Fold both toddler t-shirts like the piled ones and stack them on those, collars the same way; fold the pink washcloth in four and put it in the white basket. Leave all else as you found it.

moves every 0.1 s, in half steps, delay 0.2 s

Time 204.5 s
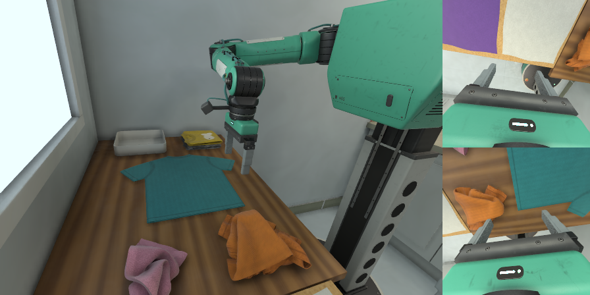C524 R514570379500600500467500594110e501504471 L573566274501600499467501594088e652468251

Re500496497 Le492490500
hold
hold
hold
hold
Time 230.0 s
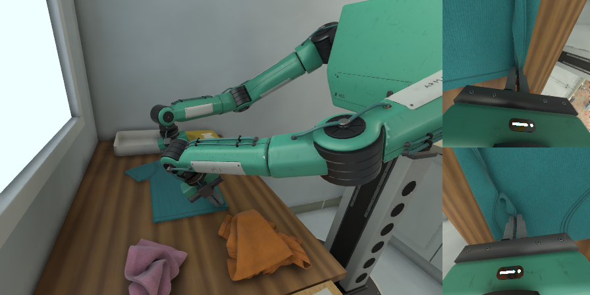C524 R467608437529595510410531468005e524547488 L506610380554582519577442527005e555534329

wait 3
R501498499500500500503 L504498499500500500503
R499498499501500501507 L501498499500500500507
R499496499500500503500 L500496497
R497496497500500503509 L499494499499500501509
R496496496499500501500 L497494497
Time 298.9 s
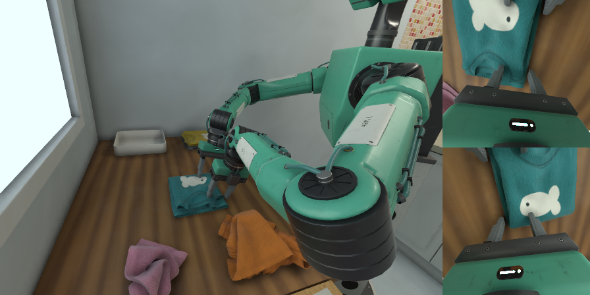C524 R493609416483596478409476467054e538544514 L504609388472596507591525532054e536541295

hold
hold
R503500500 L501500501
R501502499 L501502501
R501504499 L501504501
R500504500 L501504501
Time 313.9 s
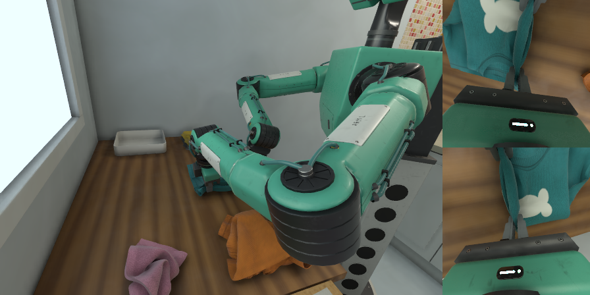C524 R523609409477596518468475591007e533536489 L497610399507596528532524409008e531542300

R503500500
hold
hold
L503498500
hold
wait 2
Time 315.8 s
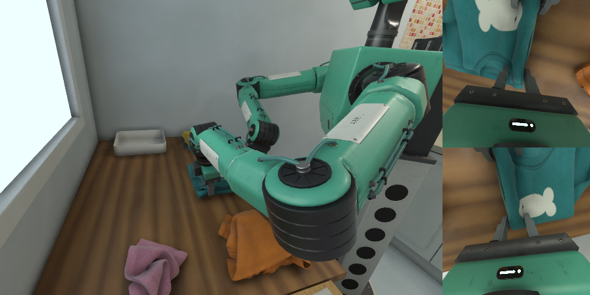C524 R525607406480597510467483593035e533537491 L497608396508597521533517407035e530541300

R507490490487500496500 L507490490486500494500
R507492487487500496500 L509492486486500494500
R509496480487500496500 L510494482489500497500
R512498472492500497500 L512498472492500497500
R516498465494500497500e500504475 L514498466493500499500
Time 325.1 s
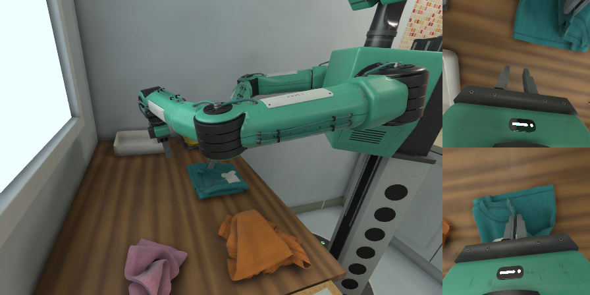C524 R497597418463592487466500594004e536536515 L456595427519598507533500406029e503537350

R524488490497500508500
R520490492497500506500
R514494494
hold
hold
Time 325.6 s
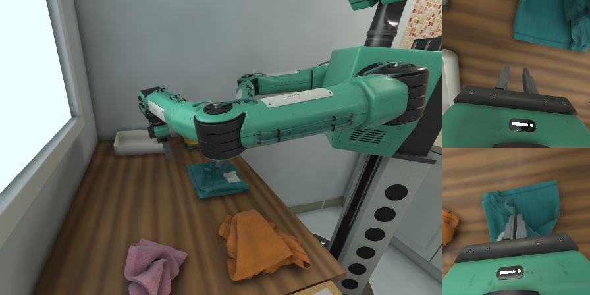C524 R502594415458589485467500594004e536536515 L456595427519598507533500406029e503537350

hold
L518506507
L535516513501500499500
L548526517
L554530520500500497500
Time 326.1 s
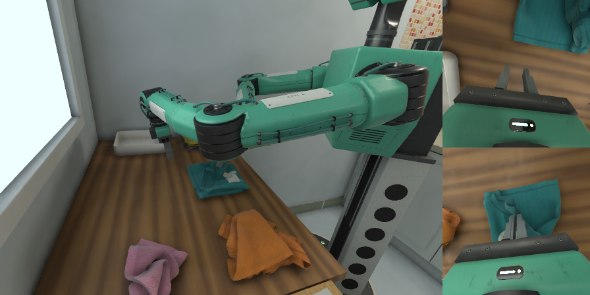C524 R502594415458589485466500594004e536536515 L459597428520598507533500406029e503538349

L558532522500500497500
L556530523501500496500
L552526519
L542520514
L525512509
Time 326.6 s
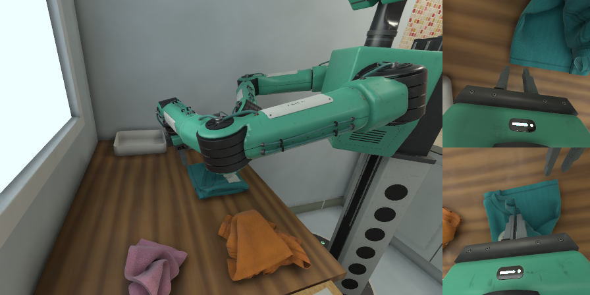C524 R502594415458589485467500594004e536536515 L473605433522597508533500406029e505544347

hold
hold
hold
L503506503
L503516503500500503500
L504520501499500504500
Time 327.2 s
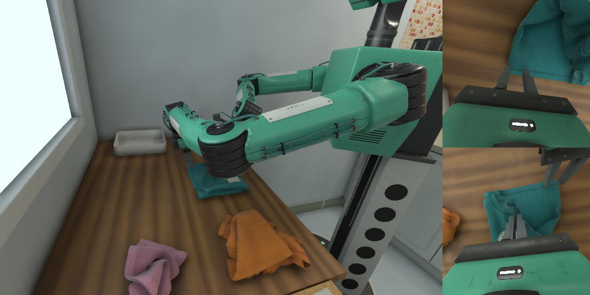C524 R502594415458589485467500594004e536536515 L476608435522597508533500406029e506546347

L503518500499500504500e500502503
L504510501
hold
L503498500
hold
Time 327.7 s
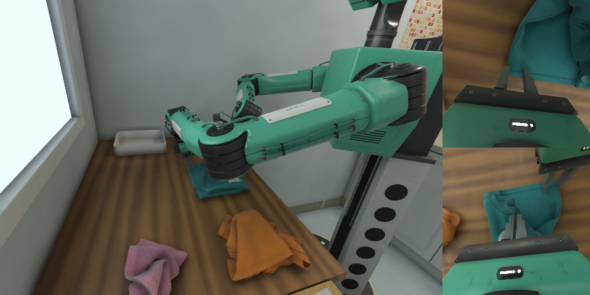C524 R502594415458589485467500594004e536536515 L476611435520598507533500406029e506547347

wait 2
L501500501
L503502503
L504504501
L504506501
L504506501
L504506501
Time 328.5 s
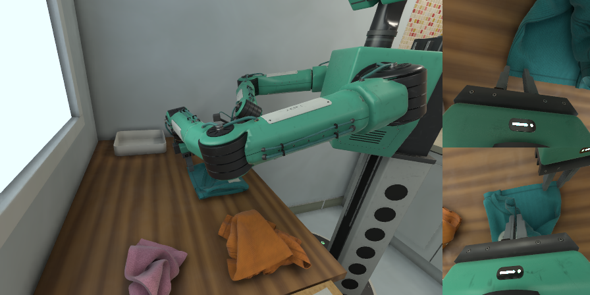C524 R502594415458589485467500594004e536536515 L476612435520598507533500406029e506547348

R501498501
hold
L503504500500500500495
L504504499
L504504499500500500492
L504504499
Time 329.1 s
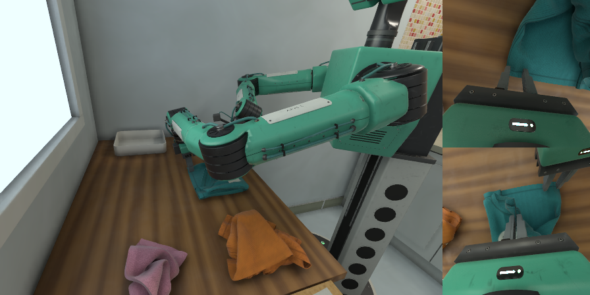C524 R502594415458589485466500594004e536536515 L476613435520598507533500406025e506547348

L503504497500500500495
L504504496
L504504496500498500496
L504504496
L503504497500500500497
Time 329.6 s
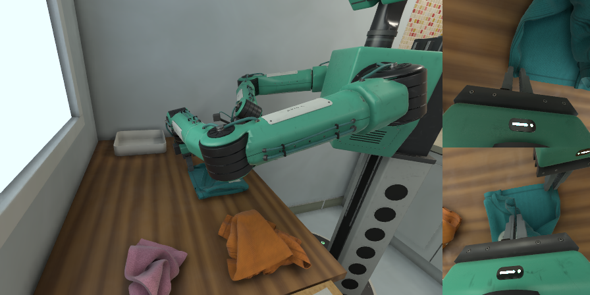C524 R502594415458589485467500594004e536536515 L477613434520598508534500406010e506547347

L504504496
hold
L504504496500500500495
hold
hold
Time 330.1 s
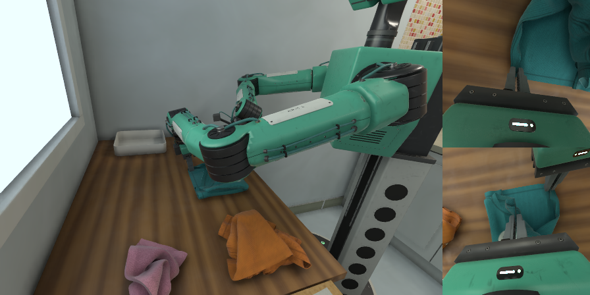C524 R502594415458589485467500594004e536536515 L477613433520598508533501406003e507548346

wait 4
L501496496500500500500
L501492493
L501486490503500500500
L503482489504500501500
L504480487506500503500
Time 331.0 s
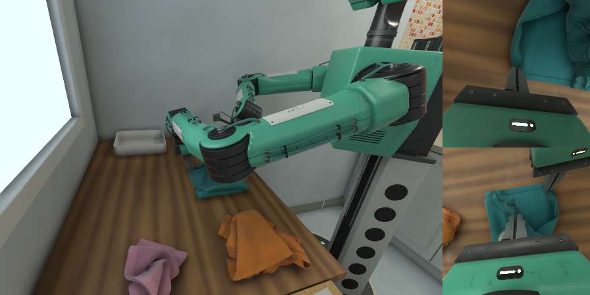C524 R502594415458589485466500594004e536536515 L477611432520598509533502406003e507547344

L504480484507500501500
L503480483508500500500
L504482482510500501500
L506484477513500504500
L509486475514500503500
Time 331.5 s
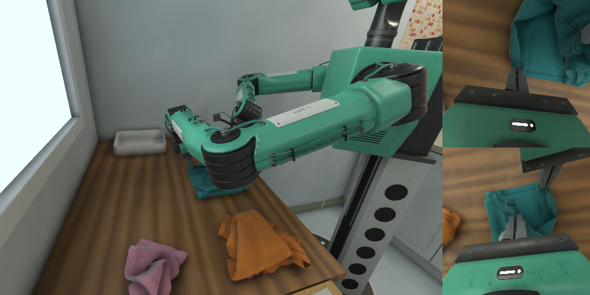C524 R502594415458589485466500594004e536536515 L478607428519597515533508406003e509546336

L509488475514500503500
L510492476514502503500
L509496480516502504500
L507500482514500506500
L507506482513498504500
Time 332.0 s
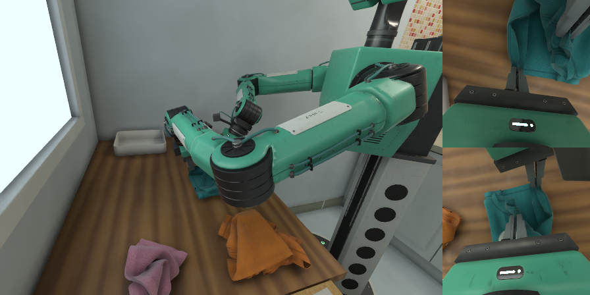C524 R502594415458589485467500594004e536536515 L479605421516595528532522408003e515547324

L507508484513500504500
L507512487513500504500
L506512489510500504500
L506514492510500504500
L503512494508500503500
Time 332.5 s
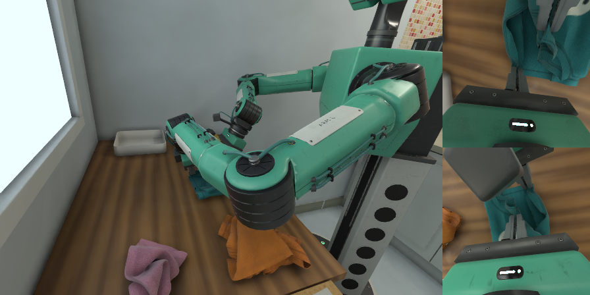C524 R502594415458589485466500594004e536536515 L481607417512592538531532411003e521549315

L503506497
hold
hold
hold
L503498500494500500510
L504498499490500499506
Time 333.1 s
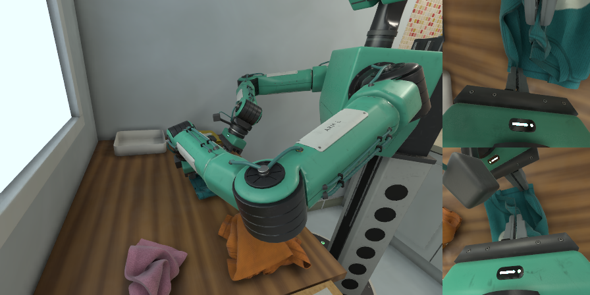C524 R502594415458589485467500594004e536536515 L481609416511590542531537412003e522550313

L506498500489500497500
L506498500487500496506
L506498497484500493500
L504498496483500494503
L506498497483500494500
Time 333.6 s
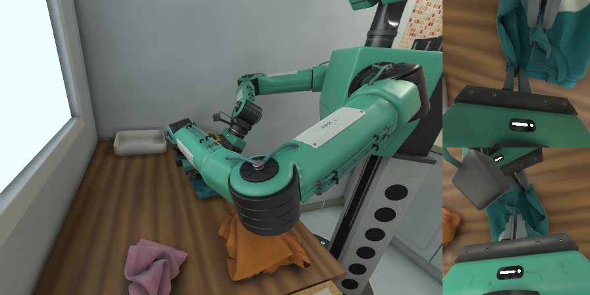C524 R502594415458589485467500594004e536536515 L482609415514594532532526409015e520549317

L507500493483500494500
L509500483483500494500
L511498475483500494500e491486506
L514498469484500496500
L513500468484500496500
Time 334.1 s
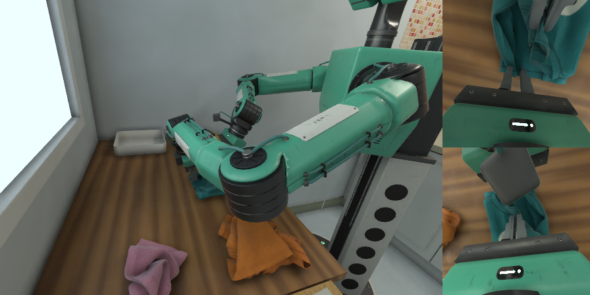C524 R502594415458589485467500594004e536536515 L483610413519596519533512406018e516546320

L509496475487500496500
L503490483492500497500
L494478489496500499500
L487466490
L480460489499496501500
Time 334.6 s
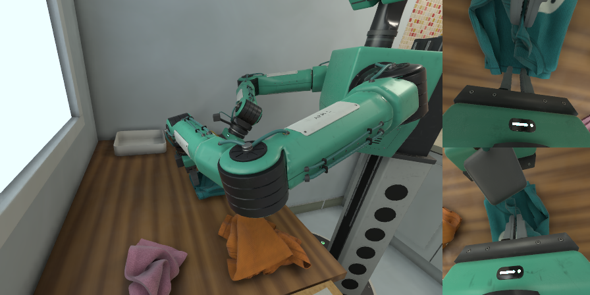C524 R502594415458589485467500594004e536536515 L484609406522597509533501406018e516544319

L477458486499492501500
L475460477499488501500
L473460470499486501500
L472462463497486503500
L472462460499488504500
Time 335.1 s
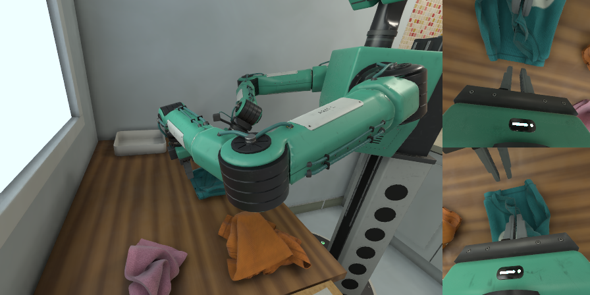C524 R502594415458589485467500594004e536536515 L478599401521597509539500408018e516539317

L473466462500488503500
L478470466499490501500
L486482480499494501500
Le499490499
L501498501
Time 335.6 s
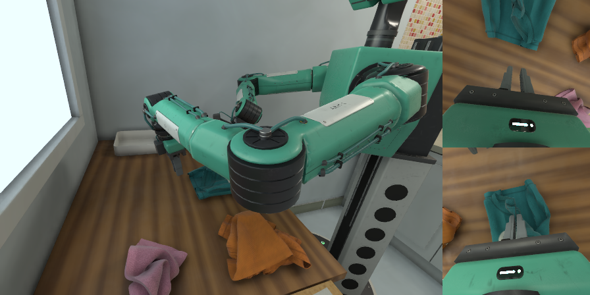C524 R502594415458589485467500594004e536536515 L471590391518598510549500413018e518535312

hold
R501498501
R493502507501500499500
R484506513501500496500
R476510515501500493500
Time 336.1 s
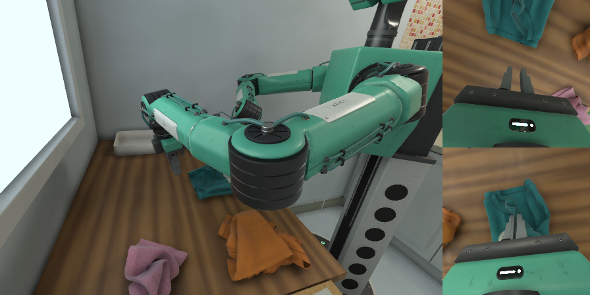C524 R502594415458590485466500594004e536536515 L470590391518598510549500413018e518534312

R476514515503500492500
R474516517504500490500
R477516514504500490500
R479518513503500492500
R483520511503500492500
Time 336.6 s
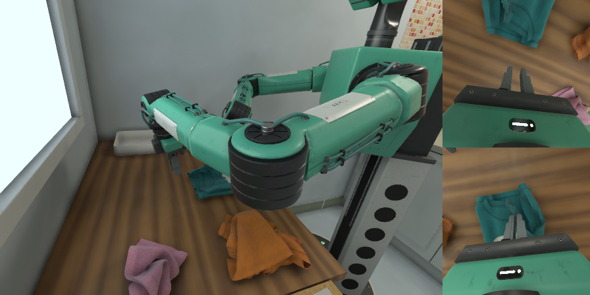C524 R494599419466593488467500594004e536537515 L470590391518598510549500413018e518534312

R486520508503500492500
R487518507503500494500
R489518506503500494500
R491518506
R497516503501500496500
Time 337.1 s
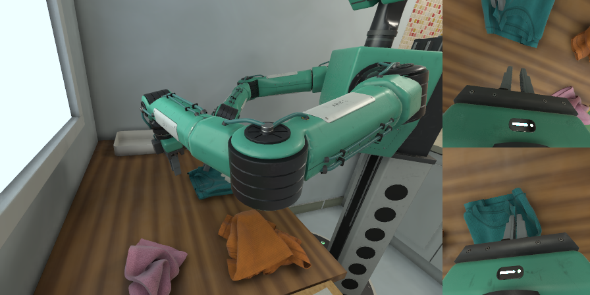C524 R490604421472595490466500594004e536539513 L470590391518598510549500413018e518534312

R500512503501500496500
R501506501
hold
hold
hold
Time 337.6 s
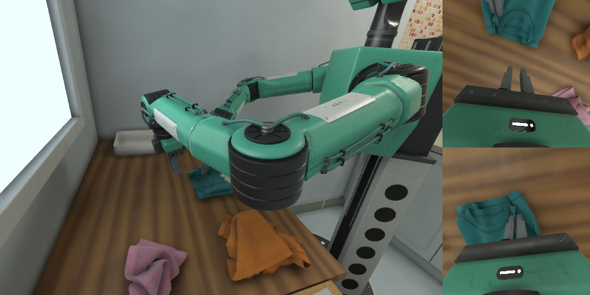C524 R489607422475596491466500594004e536540512 L470590391518598510549500413018e518534312

hold
R501498501500500500510
R501496504
R501494504e499492501
R500494506500502500509
R500496508
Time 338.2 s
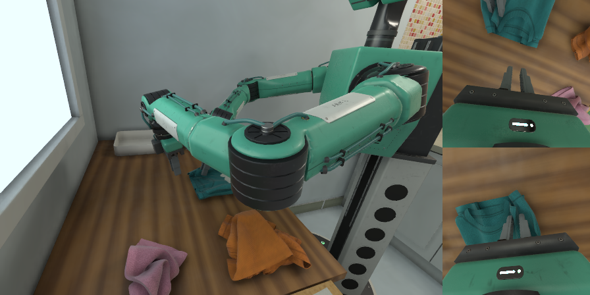C524 R489607422475596491466500594014e536540512 L470590391518598510549500413018e518534312

R500496511500500500507
R497496514
R497496517499500499500
R494498523
R493498530
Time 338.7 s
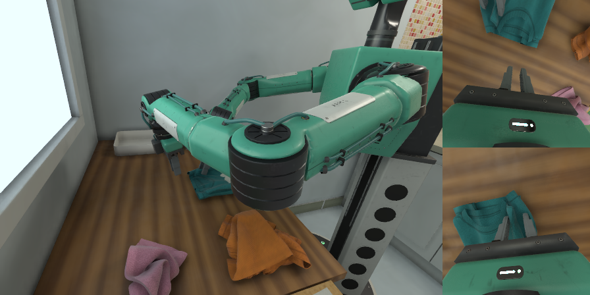C524 R488606425476597491467500594030e537539515 L470590391518598510549500413018e518534312

R491498534
R491498534
R493498527
R497496517
R501488510501500499500
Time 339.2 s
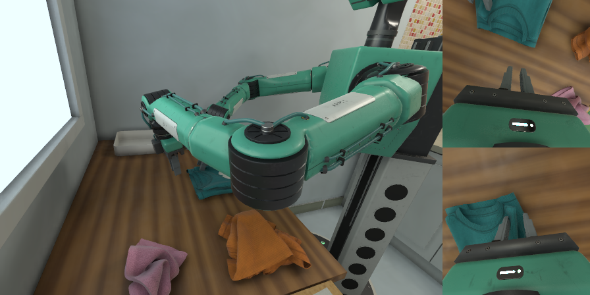C524 R486606432476597491467500594030e538539520 L471590391518598510549500413018e518534312

R507476504503500497500
R511464503501500496500
R514458506e496472507
R516454507500500497500e496472507
R514452506503500497500
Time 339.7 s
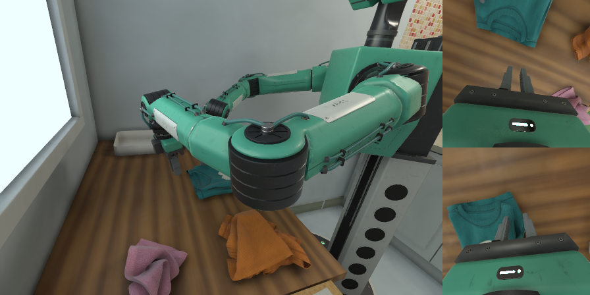C524 R487599434478597492467500594030e538535522 L470590391518598510549500413018e518534312

R514456506
R511462506500500497500
R508476503
hold
hold
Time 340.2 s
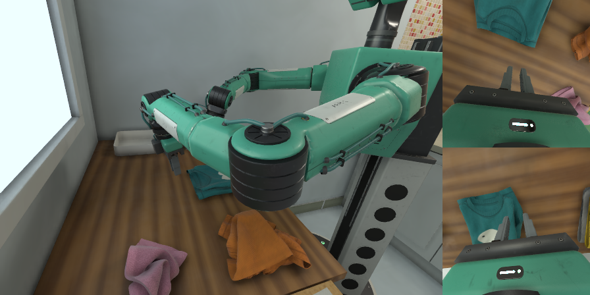C524 R490590435480598493467500594030e538529524 L471590391518598510549500413018e518534312

hold
B499501499
B494508495
B485519487
B478529480
B476532479
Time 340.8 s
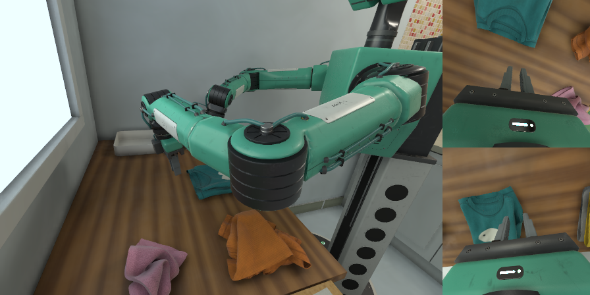C524 R490590435481598493468501595030e541529521 L471591391518598509548500412018e518534310

B480526483
B489513491
hold
hold
hold
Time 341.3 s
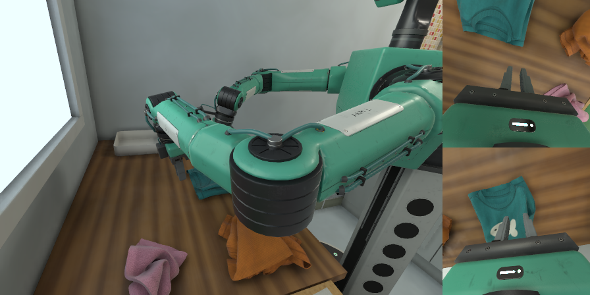C524 R497590427480598494473500596030e551530514 L475590385518598509544500410018e518534304

hold
hold
hold
hold
hold
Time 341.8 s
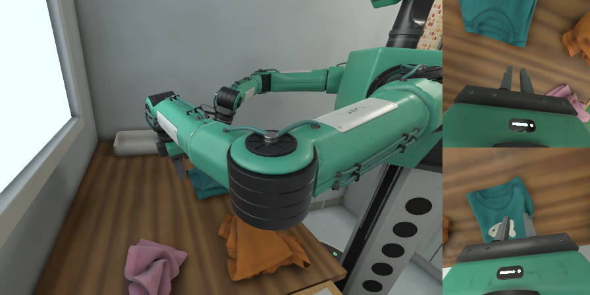C524 R497590428480598494473500596030e550529514 L475590385518598509544500410018e518534303

hold
L503496500
R504496499500496500503 L501496501500498500504
R503496497500490500500 L500496506500492500500
R503494494500484500503 L501496510500488500506
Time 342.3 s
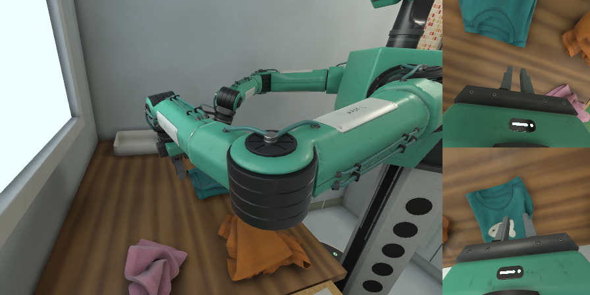C524 R497590428480598494472500596033e551529514 L475590386518598509544500410020e518534304

R503494492500482500500 L500496511500486500500
R503494492500478500504 L500494511499484501506
R501494493500476500500 L500494511499482501500
R501494493500476500504 L498494513500482500506
R500494492500474500500 L498496513500480500500
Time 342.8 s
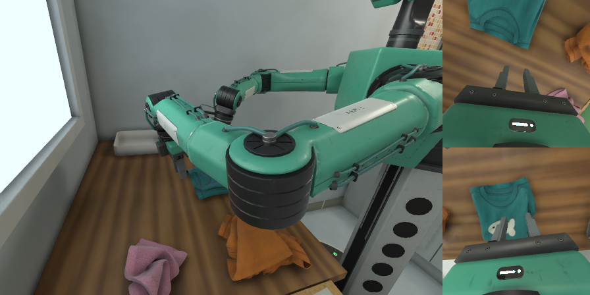C524 R497589426482598491456500590040e550529513 L474590388517598511556500417032e517535304

R499494490500472500505 L500496511500478500507
R500494492501470499500 L501496510499478501500
R499496493501468499505 L501494510499478501507
R497496494500468500500 L501496510500478500500
R496498493500468500505 L501496507500476500507
